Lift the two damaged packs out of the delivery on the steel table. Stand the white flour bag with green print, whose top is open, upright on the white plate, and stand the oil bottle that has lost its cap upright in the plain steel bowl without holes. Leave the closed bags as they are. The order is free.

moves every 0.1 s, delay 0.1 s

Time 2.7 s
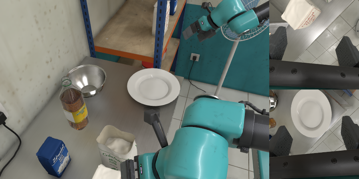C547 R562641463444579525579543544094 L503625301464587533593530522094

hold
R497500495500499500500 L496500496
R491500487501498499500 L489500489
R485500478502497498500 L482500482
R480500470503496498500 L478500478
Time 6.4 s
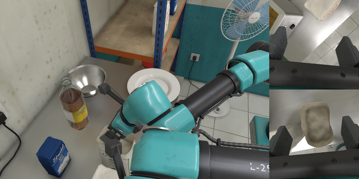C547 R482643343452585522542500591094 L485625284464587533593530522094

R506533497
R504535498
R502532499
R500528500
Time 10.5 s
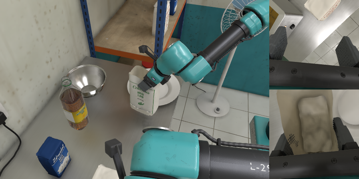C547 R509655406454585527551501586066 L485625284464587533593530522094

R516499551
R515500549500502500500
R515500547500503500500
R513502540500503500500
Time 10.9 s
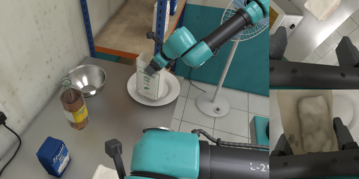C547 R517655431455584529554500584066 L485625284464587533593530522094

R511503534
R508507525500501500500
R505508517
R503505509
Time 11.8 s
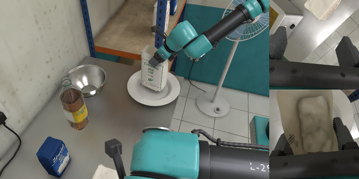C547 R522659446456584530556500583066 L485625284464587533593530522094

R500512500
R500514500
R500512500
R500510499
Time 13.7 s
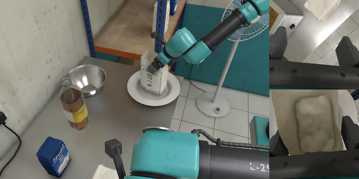C547 R522666446456585530556500583094 L485625284464588533593530522094

R498462498
R487463491501498503500
R473470481503496506500
R464480474504494509500
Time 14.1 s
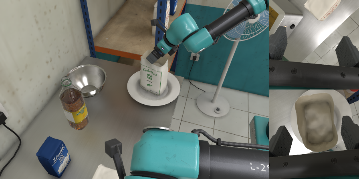C547 R519649444454583530555501583094 L485625284464587533593530522094

R459488471504493510500
R456492469504493511500
R457492468504493511500
R456492468504492511500
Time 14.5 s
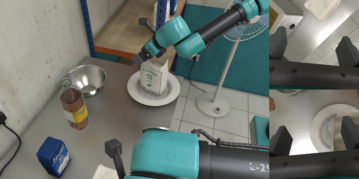C547 R502642432440574530547503588094 L485625284464588532593530522094

R457492469504492511500
R457492469504492512500
R457491468503492512500
R456492468503492511500
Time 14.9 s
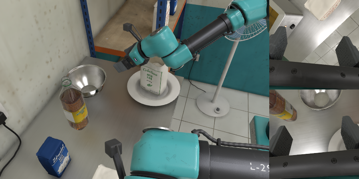C547 R482638418425561526536503593094 L485625284464588532593530522094

R456492468504493511500
R457492468504493511500
R458491468504492511500
R462492472503493510500
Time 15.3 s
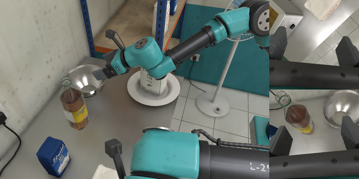C547 R463635404414547521525503597094 L485625284464588532593530522094

R467494476503494509500
R474495481503495507500
R481497486502496505500
R490497493
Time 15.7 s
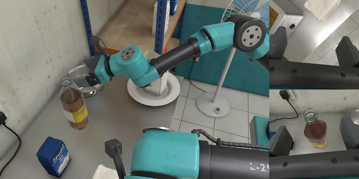C547 R450632395408536515517500599094 L485625284464588532593530522094

R496499498500499502500
hold
hold
R492506501500500500480
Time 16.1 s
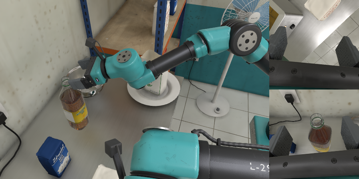C547 R446631392406532513514500599094 L485625284464588533593530522094

R483512503
R477517503
R475516503
R477516502
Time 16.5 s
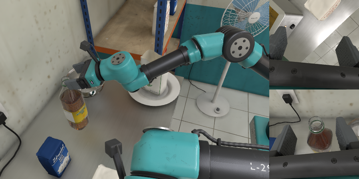C547 R440635393406533513514500599074 L485625284464587533593530522094

R481513502
R484510502
R488507501
R494503500
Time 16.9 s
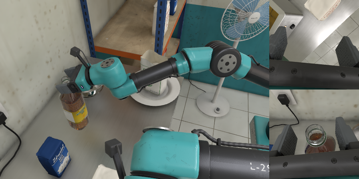C547 R431642394406533513514500599074 L485625284464588533593530522094

R498501500
hold
hold
R500500500500500500460
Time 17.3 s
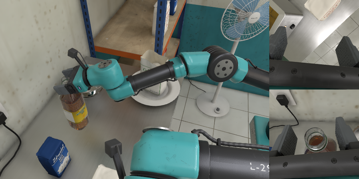C547 R429643394406533513514500599074 L485625284464587533593530522094

R500500500500500500460
R500500500500500500460
R500500500500500500460
R500500500500500500460
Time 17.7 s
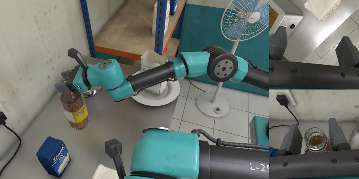C547 R429643394406533513514500599047 L485625284464587533593530522094

R500500500500500500460
R500500500500500500466
hold
hold
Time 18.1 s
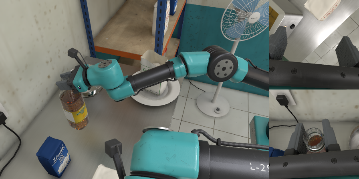C547 R429643394406533513514500599031 L485625284464587533593530522094

hold
R500494499
R501487499
R505477500
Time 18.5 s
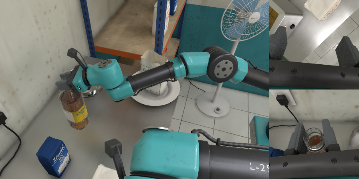C547 R429642394407533513514500599031 L485625284464588533593530522094

R509472502
R513468502
R515466503
R515465507500501500500
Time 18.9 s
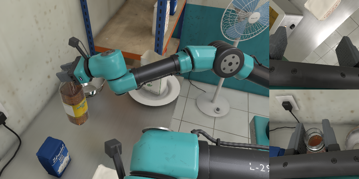C547 R433630395406533513514500599031 L485625284464588533593530522094

R514466513500502500500
R511468524500505500500
R508472535500508500500
R505481542500510500500
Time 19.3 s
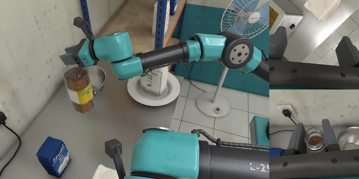C547 R438617403407533518519500598031 L485625284464587533593530522094

R504488546500510501500
R503494545500510501500
R503496544500510500500
R503498538500508500500
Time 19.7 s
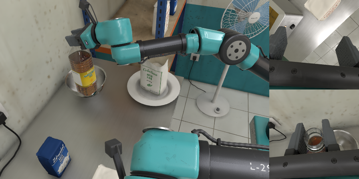C547 R440613423411532532534500594030 L485625284464587533593530522094

R503498535500507500500
R503498530500506500500
R502499524500506500500
R502499521499505500500
